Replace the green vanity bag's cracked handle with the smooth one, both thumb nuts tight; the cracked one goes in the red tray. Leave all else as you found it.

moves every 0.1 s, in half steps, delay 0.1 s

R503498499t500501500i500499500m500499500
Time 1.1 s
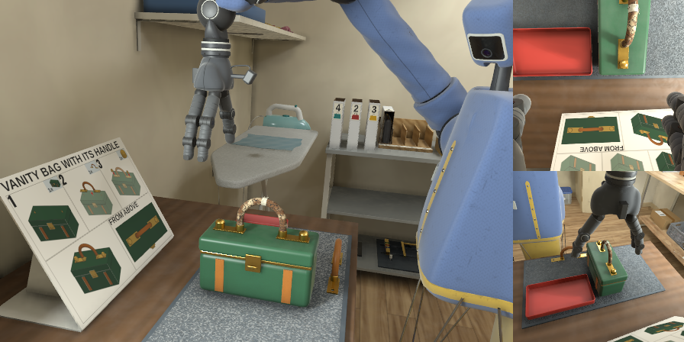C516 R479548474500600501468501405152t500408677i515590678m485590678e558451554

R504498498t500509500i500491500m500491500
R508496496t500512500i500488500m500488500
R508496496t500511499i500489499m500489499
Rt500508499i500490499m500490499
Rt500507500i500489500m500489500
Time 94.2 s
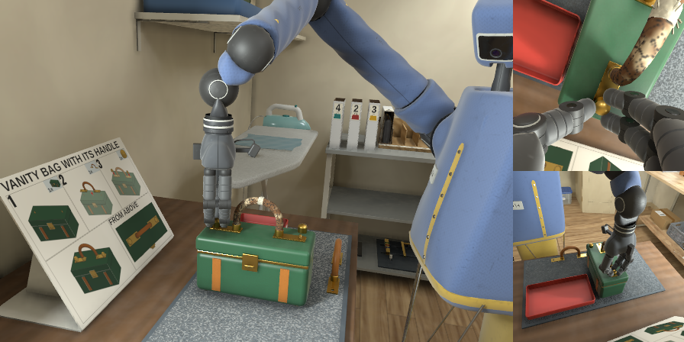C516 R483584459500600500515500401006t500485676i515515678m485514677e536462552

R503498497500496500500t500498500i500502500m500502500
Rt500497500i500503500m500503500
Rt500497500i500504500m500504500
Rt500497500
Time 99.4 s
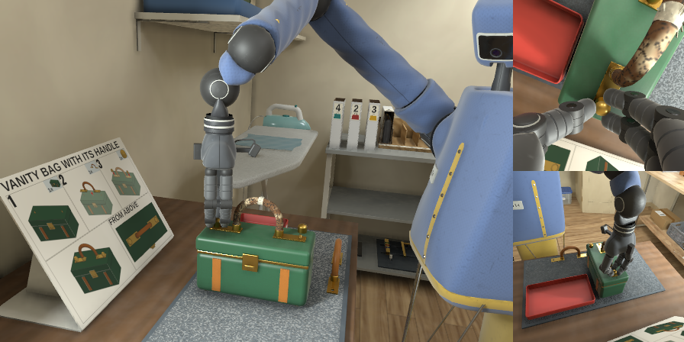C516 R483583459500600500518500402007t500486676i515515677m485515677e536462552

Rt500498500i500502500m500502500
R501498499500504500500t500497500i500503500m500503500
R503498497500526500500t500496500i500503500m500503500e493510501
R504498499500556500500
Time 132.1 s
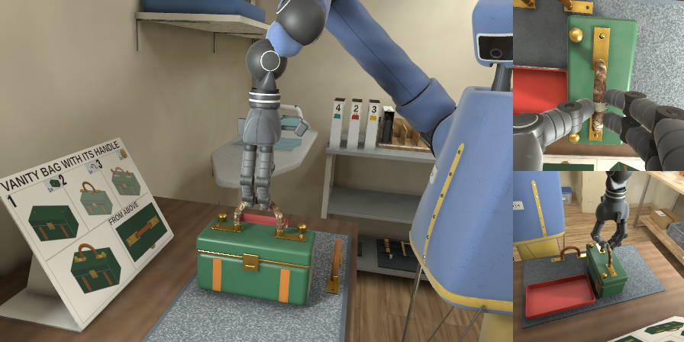C516 R505570453500600500476500403010t500484676i515516678m485516678e541456556

R504490499
R504488499
R501484499
R501480499e511488494
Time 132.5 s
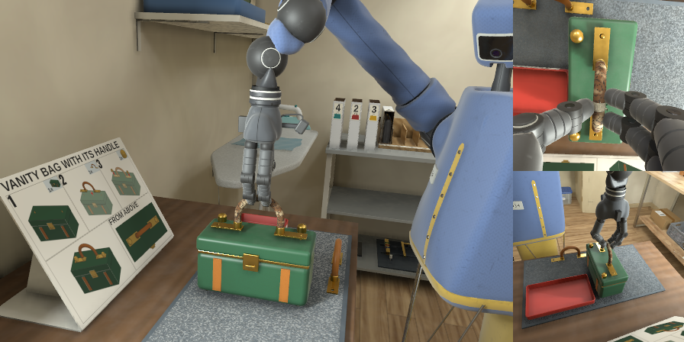C516 R505568453500600500476500403010t500484676i515516678m485516678e542455556

R501476499
R503474497
R503482497
hold
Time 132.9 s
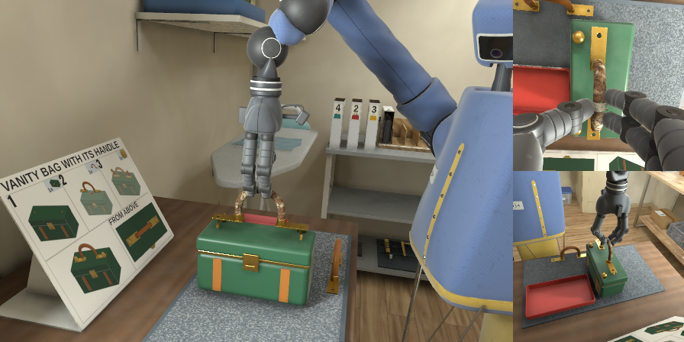C516 R505564454500600500476500403009t500484676i515516678m485516678e544452556

hold
hold
R501480510501486501500
R501466527501470501500
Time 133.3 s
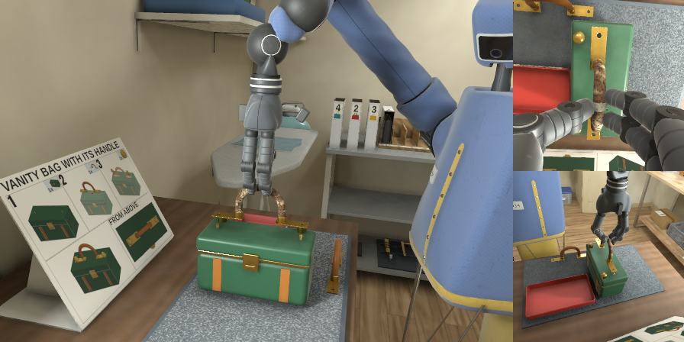C516 R505563454500600500478500402009t500484676i515516678m485516678e545452555

R501470552500456500500
R501484578500446500500e531474562
R498492592500442500500e535474572
R500494596500440500500e535478572
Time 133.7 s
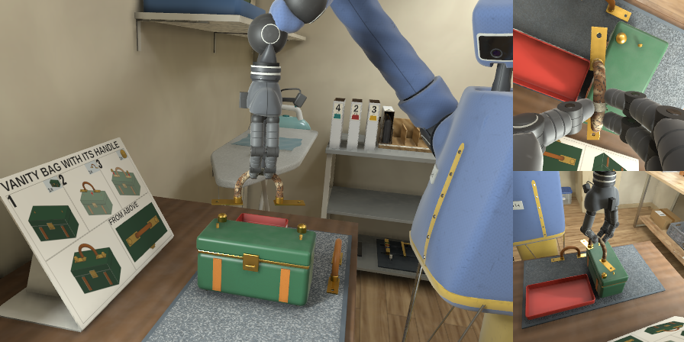C516 R505558468500600500514500401009t500484675i515516678m485516678e551446565

R501498595500440500500e535482569
R501498592501440501500e538484567
R500498591501442501500e539486559
R500502591503442500500e538488558
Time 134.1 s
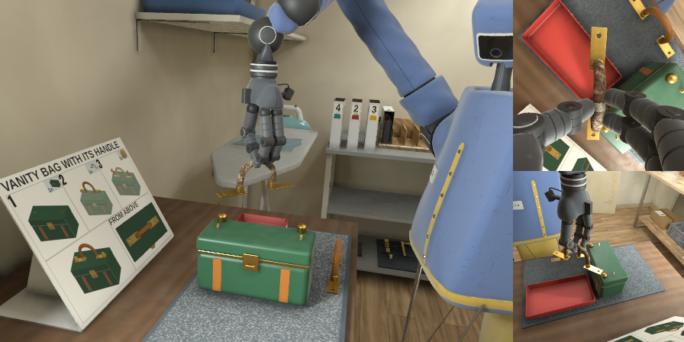C516 R504558489499600499557500418009t500484675i515516678m485516678e560442581

R501522583503440500500e525496551
R500546568503440500500e510506541
R499570541500442500500e489516520
R500582514500446500500
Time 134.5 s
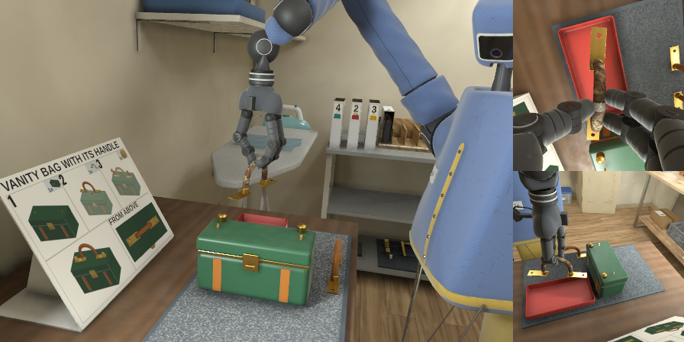C516 R504565507500600499588500452009t500484675i515516678m485516678e566441593

R503582500501462501500
R503572497501480501500
R504562499e465526496
R504548499500498500500e472522497
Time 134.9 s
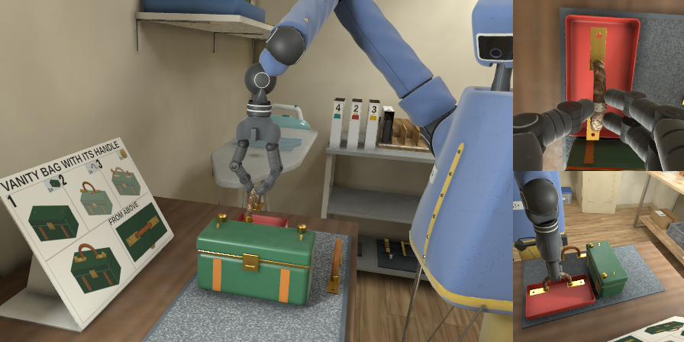C516 R504583508500600500597500475009t500484675i515516678m485516678e558446593

R503526497e483516500
hold
R501496499
hold
